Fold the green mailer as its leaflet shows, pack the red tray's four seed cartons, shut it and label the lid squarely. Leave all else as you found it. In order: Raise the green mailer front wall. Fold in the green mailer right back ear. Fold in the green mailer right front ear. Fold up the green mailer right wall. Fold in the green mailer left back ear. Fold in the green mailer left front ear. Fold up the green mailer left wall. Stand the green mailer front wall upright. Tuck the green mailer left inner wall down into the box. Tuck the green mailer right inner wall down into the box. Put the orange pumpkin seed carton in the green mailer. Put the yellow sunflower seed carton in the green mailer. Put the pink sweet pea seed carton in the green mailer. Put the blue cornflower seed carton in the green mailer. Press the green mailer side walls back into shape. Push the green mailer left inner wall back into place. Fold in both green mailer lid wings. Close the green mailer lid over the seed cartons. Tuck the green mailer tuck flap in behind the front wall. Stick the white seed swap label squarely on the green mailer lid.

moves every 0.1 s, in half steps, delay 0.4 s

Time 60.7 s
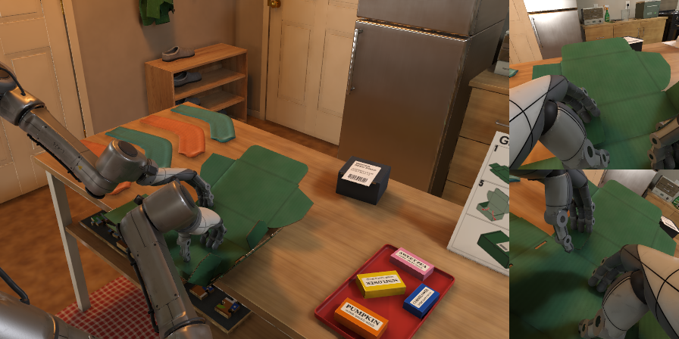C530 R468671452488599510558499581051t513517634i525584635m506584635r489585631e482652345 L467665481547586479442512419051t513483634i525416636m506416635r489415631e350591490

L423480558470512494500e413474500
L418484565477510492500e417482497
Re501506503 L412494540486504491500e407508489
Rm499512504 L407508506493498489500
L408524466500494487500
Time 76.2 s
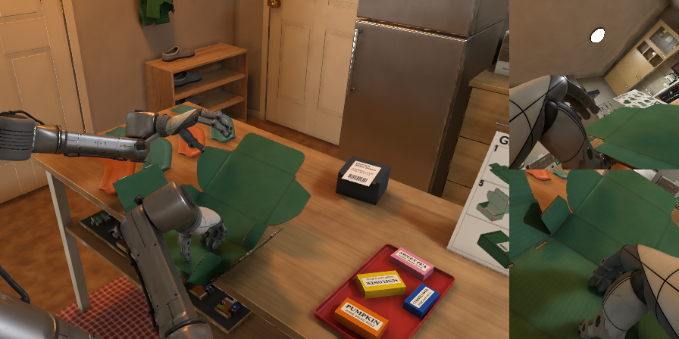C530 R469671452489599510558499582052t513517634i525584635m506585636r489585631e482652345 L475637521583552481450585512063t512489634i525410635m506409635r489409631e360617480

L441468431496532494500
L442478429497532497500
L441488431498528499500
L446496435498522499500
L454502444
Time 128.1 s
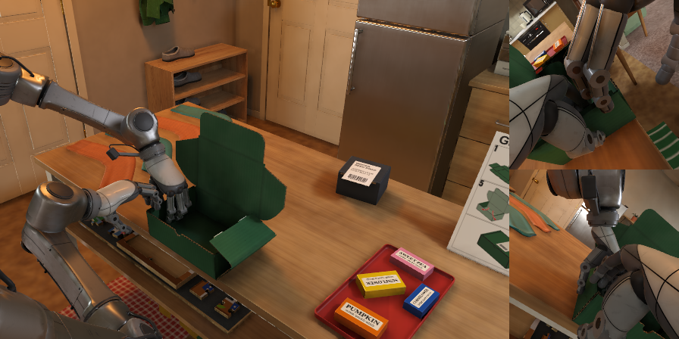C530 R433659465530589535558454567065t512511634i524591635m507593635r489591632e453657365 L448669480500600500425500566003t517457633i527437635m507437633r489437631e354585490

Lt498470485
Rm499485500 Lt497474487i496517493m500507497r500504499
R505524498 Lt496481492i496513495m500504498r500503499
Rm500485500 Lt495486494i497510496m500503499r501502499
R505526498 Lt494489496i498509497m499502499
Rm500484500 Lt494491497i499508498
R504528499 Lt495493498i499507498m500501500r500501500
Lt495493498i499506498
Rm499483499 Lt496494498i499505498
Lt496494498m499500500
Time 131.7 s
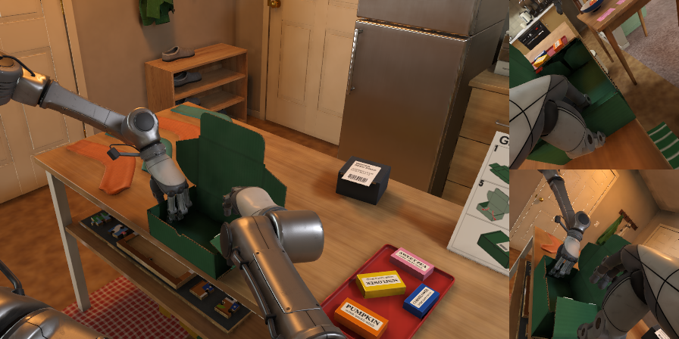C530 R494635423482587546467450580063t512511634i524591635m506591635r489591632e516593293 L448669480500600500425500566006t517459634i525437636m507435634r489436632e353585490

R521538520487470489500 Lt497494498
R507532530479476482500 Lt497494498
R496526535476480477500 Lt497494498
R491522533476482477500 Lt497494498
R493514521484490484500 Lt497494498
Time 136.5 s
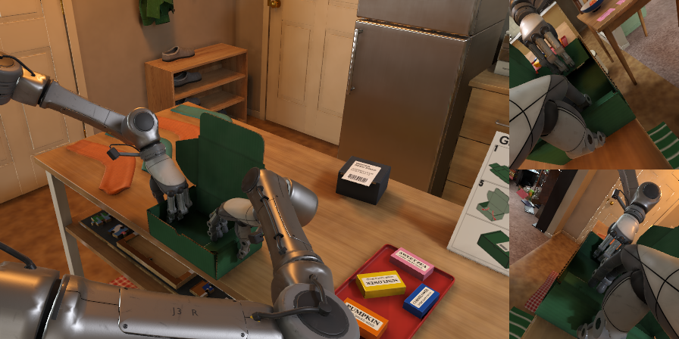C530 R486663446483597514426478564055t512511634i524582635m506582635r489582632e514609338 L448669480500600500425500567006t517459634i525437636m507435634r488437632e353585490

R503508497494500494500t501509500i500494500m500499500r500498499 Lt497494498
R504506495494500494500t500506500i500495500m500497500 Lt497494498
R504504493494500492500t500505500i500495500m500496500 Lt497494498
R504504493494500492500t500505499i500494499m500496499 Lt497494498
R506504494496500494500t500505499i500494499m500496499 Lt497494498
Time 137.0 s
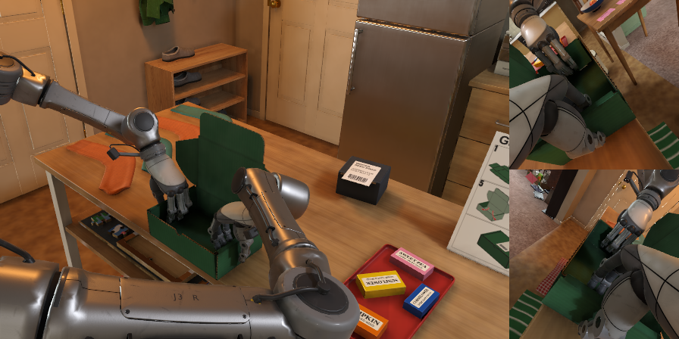C530 R488667445492599507425490565045t513517634i525578635m506579635r489575632e514606341 L448669480500600500425500567006t517459633i525437636m507435634r488437632e353585490

R506502494497500497500t500504499i499494499m500496500 Lt497494498
R506500494497500497500t500503499i499495499 Lt497494498
R504498495t500504499i499494499m500497500 Lt497494498
R501498496499500497500t500505499i500494499m500497499 Lt497494498
Rt500505499i500494499m500497499r500499500 Lt497494498r501500500
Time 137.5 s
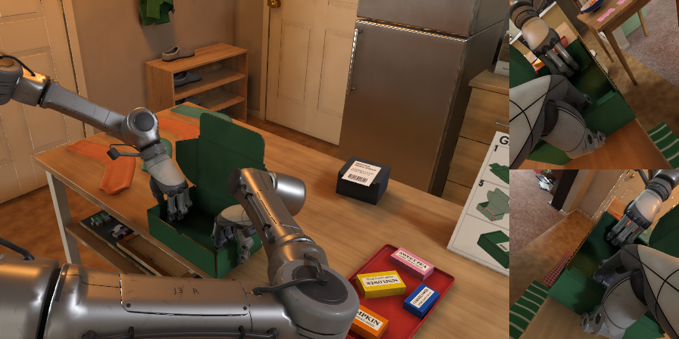C530 R489668444498600501424498565032t514525633i525573635m506574634r489573631e514604342 L448669480500600500425500567006t517459633i525437636m507435634r488437632e353585490

R501498498t500506500i500494499m500497500 Lt497494498
Rt500506500i499494499m500497500 Lt497494498
Rt500506499i499493498m500496499r500499500 Lt497495498
Rt500507498i499492498m500495499r500499500 Lt497495498
Rt500508498i499491498 Lt497495498
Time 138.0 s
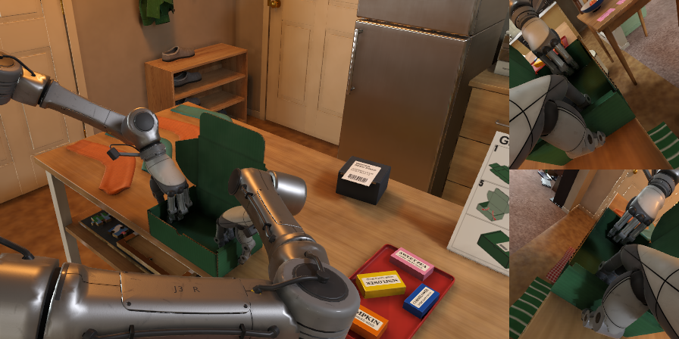C530 R491669443500600500424500565021t516531632i525568635m506569634r489573631e515604343 L448669480500600500425500567006t517459633i525436636m507435634r488436632e353585490

Rt500508498m500497500r500498500 Lt497494498
Rt500509498i500493499m500497500 Lt497494498r499502499
Rt500511497i499492498m500496500 Lt497494498
R497498497t500512496i499491497m500496499r500498500 Lt497494498
Rt500514495i498489496m500495499 Lt497494498r500501500
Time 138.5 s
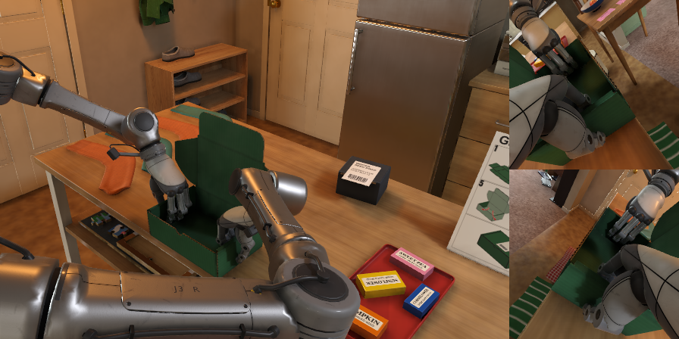C530 R491669443500600500424500565009t517538632i524562634m506564633r489572631e515604343 L448669480500600500425500566006t517459633i525436636m507435634r489436632e353585490

Rt500516494i499488496m500495498r500498500 Lt497494498
Rt500517494m500494498r500498499 Lt497494498
Rt501519493i498487495m500494498r500497499 Lt497494498
Rt501521492i497486494m500493497 Lt498497499i500503499
Rt501522491i497485494m500492497 Lt500499500i500501500r500501500
Rt501523491i497484494 Lt500501500i500499500m500499500r500499500
Rt502524490i497483493m499491497r500499500
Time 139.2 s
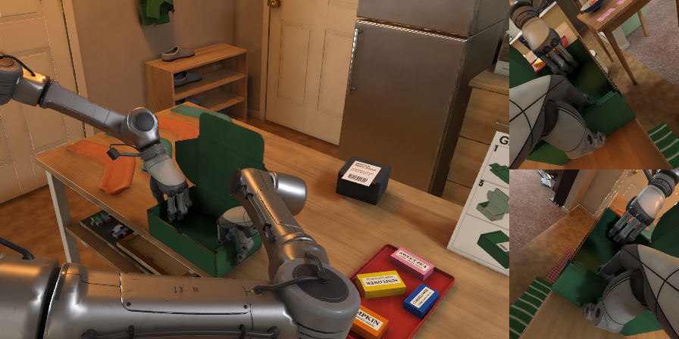C530 R491669443500600500424500566004t517539632i525559635m506560634r489567630e515604342 L448669480500600500425500567006t517459633i525437636m507435634r488437632e353585490

Rt502526489m499491496 Lt500501500i500499500m500498500r500498500
Rt502527488i498482492r500499500 Lt500501500i500498500m500498500r500498500
Rt502528488r500499500 Lt499504500i500495500m500495500r500495500
Rt502529487m499490495r500498500 Lt498510500i500490499m500491500r500491500
Rt503530486 Lt498513501i500489500m500489501r500490500
Rt503531486i494482492r500498500 Lt498514501i500489500m500488501r500489500
Rt503531486r500498500 Lt498513500i500490500m500488501r500489500
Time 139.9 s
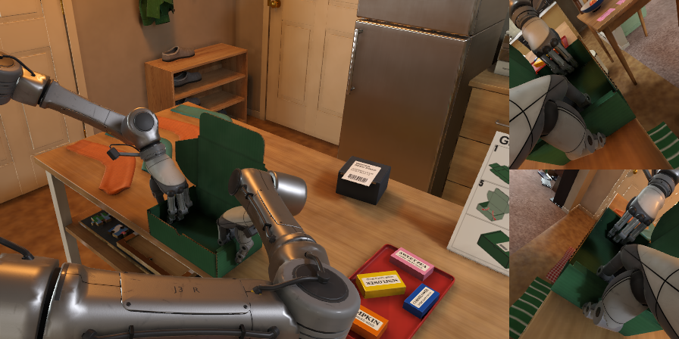C530 R491669443500600500424500566004t517539633i526558635m507559635r489565630e515604342 L448669480500600500425500566011t517461634i525434636m507433634r488434632e353585490

Rt503531485 Lt498512500i500490500m500488501r500488500
Rt503531485i493482491r500498500 Lt498512500i500490500m499489500r500489500
Rt503531485
Rt503531485 Lm500498500
Rt504532485r500498499 Lm500501500
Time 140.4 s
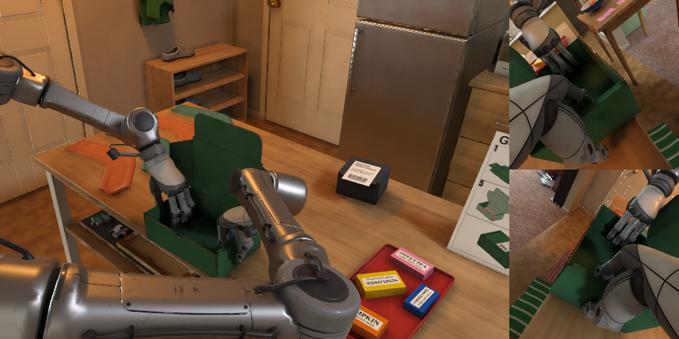C530 R491669443500600500425500566003t517539633i528557635m507559635r489562630e515604342 L448669480500600500425500567045t514479634i525418636m507416635r488418632e353585490

Rt504532485
Rt504532485
Rt504532485i491482491
Rt504532485
Rt504532485 L499484497
Rt504531485i497481491m499489494 L499458497
Rt504531485r500499500 L498434499
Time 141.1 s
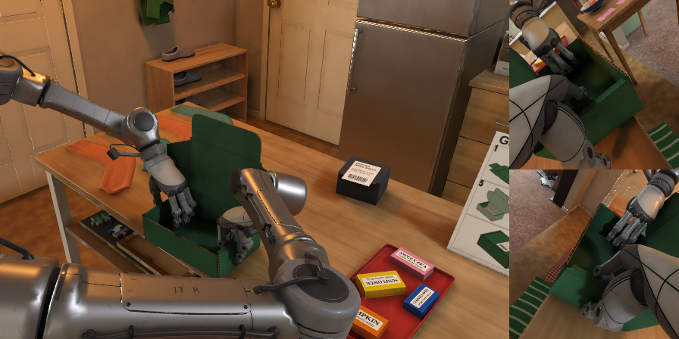C530 R491669443500600500425500566003t517538633i530556635m507559635r489561630e515604342 L448669480500600500425500566063t512489634i525410636m506409636r488409632e353585490

Rt504531485 L498426499500498500500
Rt504531485 L498428495499492497500
Rt504531485 L496434486496482492500
Rt504531485i494481490 L496444482493472489500
Rt504531485 L495458479493468489500
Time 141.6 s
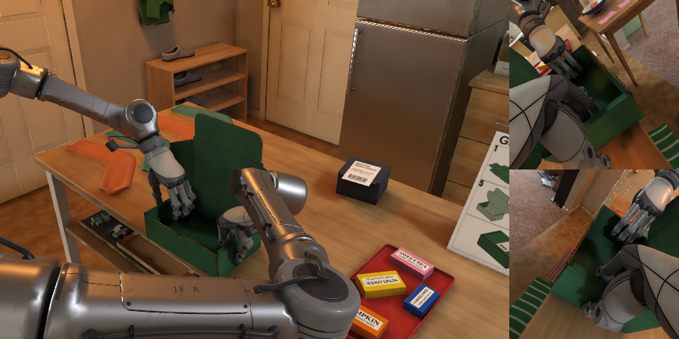C530 R491669443500600500424500565003t517539633i526557635m506559635r489561630e515604342 L448661480500600500425500567063t512489634i525410636m506409636r488409632e352580491

Rt504531485 L495468479494466487500
Rt504531485 L495472477494466487500
Rt504531485i496481491 L498474476494466487500
Rt504531485 L502476471496466488500
Rt504531485 L505480466498466489500
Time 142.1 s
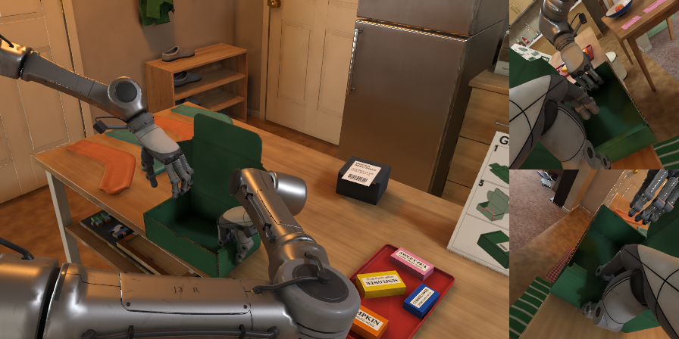C530 R491669443500600500424500566003t517539633i525557635m506559635r489561630e515604342 L448646476507600497415507552063t512489634i525410636m506409636r488409632e343569492

Rt504531485i499481491 L509484461498466489500
Rt504531485m500489494r500498499 L514486454498466489500
Rt504531486 L518488453498466489500e588402459
Rt504530486i493480490 L521492452501466490500e593426456
Rt504531485 L523498453503466491500e598450455
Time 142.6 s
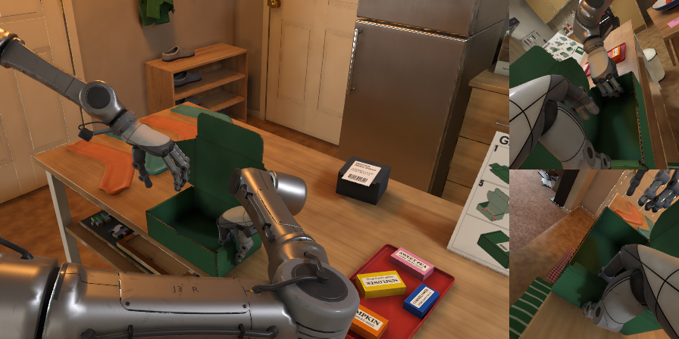C530 R491669443500600500424500565003t517539633i521558635m506559635r489561630e515604342 L448640470519598497404519522063t512489634i525410636m506409636r488409632e339557490

Rt504531485 L523500451504464489500e594474461
Rt504531485i496481491 L526502450504464489500e587500469
Rt504531485 L526504448505464491500e582518476
Rt504531485i497481491 L527504446505464491500e582532477
Rt504531485r500498500 L528508444503464491500e581548479
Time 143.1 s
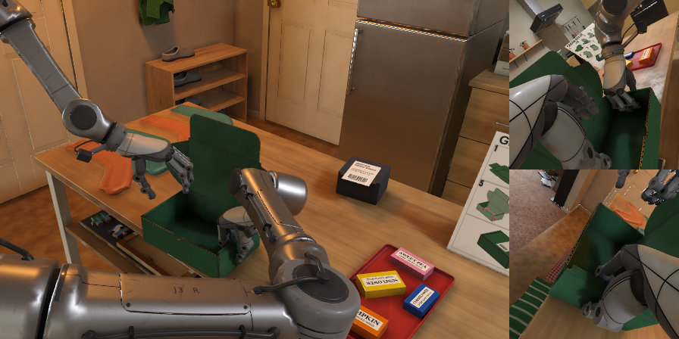C530 R491669443500600500424500565003t517538633i526557635m507559635r489562630e515604342 L453637460528596502404528494063t512489634i525410636m506409636r488409632e360534480

Rt504531486 L532514443503466492500e577568484
Rt504531486 L537520443502464494500e580588483
Rt504531485i495481490r500497499 L542528445504464495500e582600477
Rt504531485 L545534444503464497500
Rt504531485 L547540442503464499500
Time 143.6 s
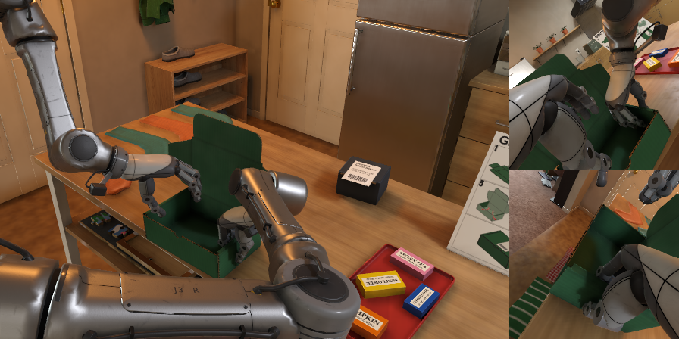C530 R491669443500600500424500565003t517539633i525557635m507559635r489561630e515604343 L460638447534593515414537464063t512489634i525410636m506409636r488409632e381537473

Rt504531485i497481491 L547542444501468498500e582572433
Rt504531485 L542548451501480498500e566564438
Rt504531485m499488494 L531542466501490498500
Rt504531485i494481490 L512522483
Rt504531485i493481490
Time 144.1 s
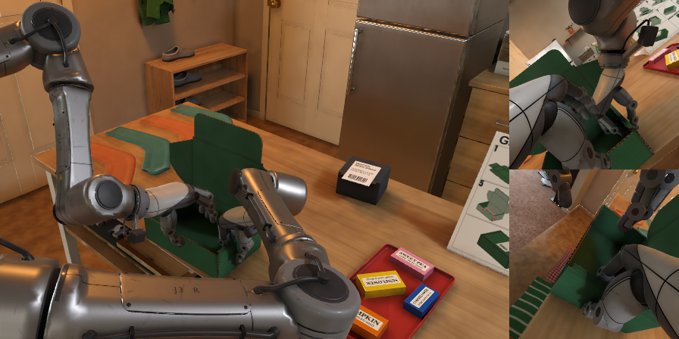C530 R491669443500600500424500565003t517539633i523558635m507559635r489561630e515604342 L472645433530591529434541437063t512489634i525410636m506409636r488409632e403558463

Rt504531485
Rt504531485i496481491
Rt504531485
Rt505531485 L499500497
Rt505531485i493481490 L502510494500496500500
